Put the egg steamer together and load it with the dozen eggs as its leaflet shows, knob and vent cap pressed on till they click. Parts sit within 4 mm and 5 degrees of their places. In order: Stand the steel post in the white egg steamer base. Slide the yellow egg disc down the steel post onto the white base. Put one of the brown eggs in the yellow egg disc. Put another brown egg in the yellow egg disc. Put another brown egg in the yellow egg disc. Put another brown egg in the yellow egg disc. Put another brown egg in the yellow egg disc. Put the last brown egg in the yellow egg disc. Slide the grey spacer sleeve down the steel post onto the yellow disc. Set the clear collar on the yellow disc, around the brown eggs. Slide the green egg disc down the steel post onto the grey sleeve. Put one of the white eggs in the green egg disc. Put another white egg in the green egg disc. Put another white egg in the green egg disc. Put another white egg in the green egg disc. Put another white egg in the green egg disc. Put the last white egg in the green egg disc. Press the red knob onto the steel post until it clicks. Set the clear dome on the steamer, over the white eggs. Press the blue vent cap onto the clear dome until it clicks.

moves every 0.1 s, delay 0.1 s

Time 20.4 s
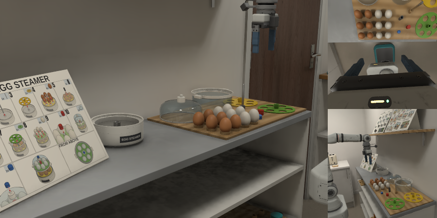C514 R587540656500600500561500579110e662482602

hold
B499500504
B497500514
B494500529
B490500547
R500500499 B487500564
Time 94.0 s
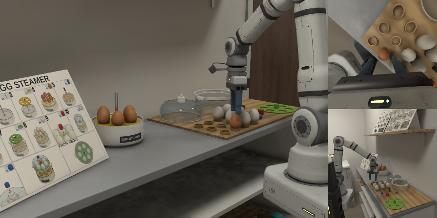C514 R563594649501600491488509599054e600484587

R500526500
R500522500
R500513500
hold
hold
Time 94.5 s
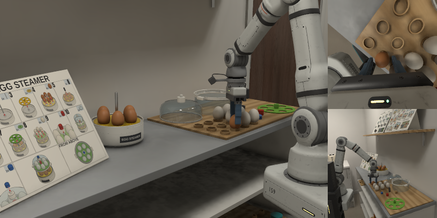C514 R563604649501600491488509599054e597486593

R500500500
R500500500500500500495
hold
hold
hold
R500500500500500500495
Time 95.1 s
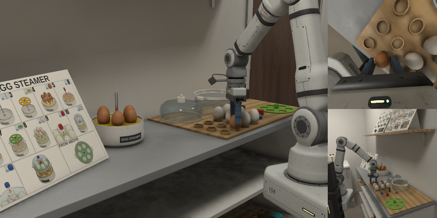C514 R563604649501600491488509599049e597486593

hold
R500500500500500500495
hold
R500498500
R499488500
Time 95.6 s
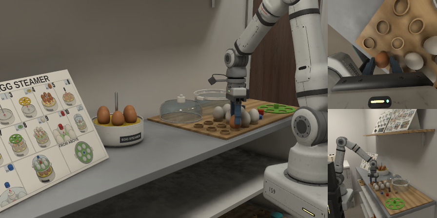C514 R563604649501600491488509599043e597486593

R495477500501500500495
R481473499
R465476499500499500500
R451483499
R445487499
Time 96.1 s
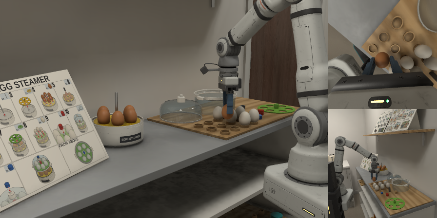C514 R553593649502600492487508599042e597485589

R444490498500499501500
R443491498
R443492498
R443492499499499501500
R443492499
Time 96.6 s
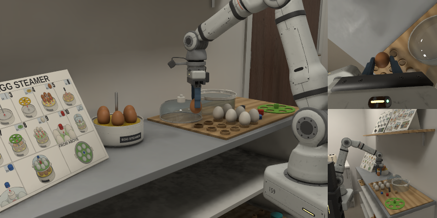C514 R524588647502600492486508599042e585489595

R443492499
R443493498500499500500
R444493498
R444493498
R443493498
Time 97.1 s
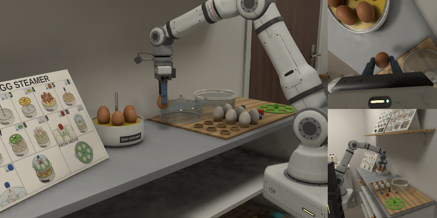C514 R495584646502600491484509598042e568497601

R443494498500499501500
R444496497
R445501492
R448506486500499501500
R460512483
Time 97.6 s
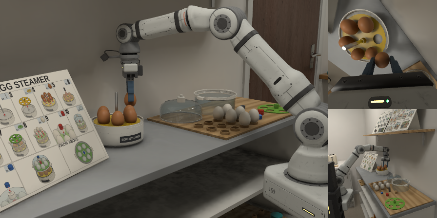C514 R465583643502600491484509598042e547512605

R474513484
R488509490
hold
hold
hold
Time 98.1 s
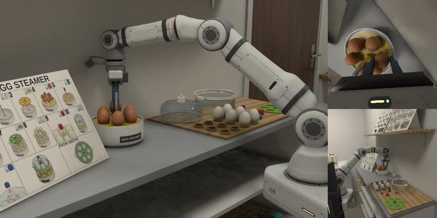C514 R456587638501600491483509598042e539521604

R500506500
R500512501
R501514501
R501510500
R500505500
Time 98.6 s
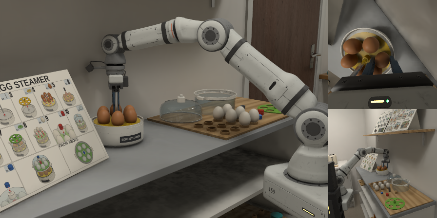C514 R456592638501600491483509598042e538521604

hold
hold
R500502500501500500511
hold
hold
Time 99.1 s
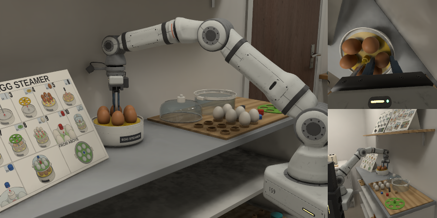C514 R456592638501600492483508598044e538521604

hold
hold
R500499500
R500492500
R500479500
R504470502500499499500
